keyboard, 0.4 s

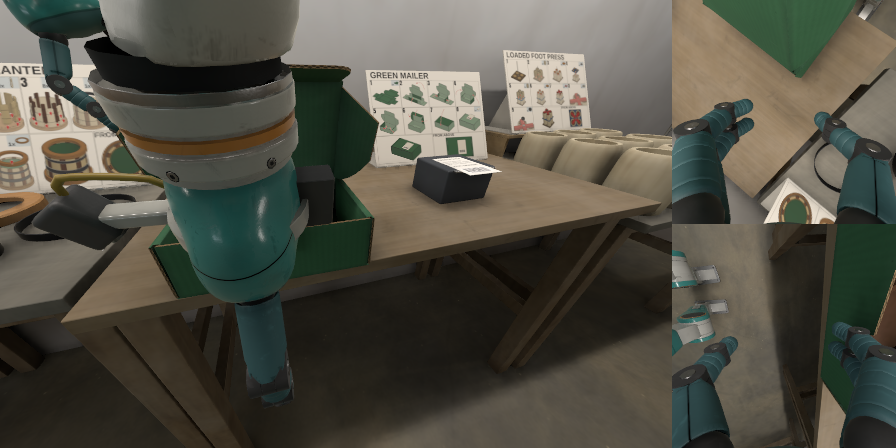R -53 164 133, -5 97 24, -23 -25 94, 102, tips 0 -61 146, 12 59 147, -12 58 147. L -274 23 357, 33 94 9, -64 30 -71, 67, tips 0 42 146, 12 -41 147, -12 -42 147. Base. Head -15 31. Camera 994, 0 52 86, 100 0 0

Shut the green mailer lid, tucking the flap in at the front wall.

R> a9 f6 w37 x2 thumb 0 -4 -1 index 0 4 -1 middle 0 4 -1
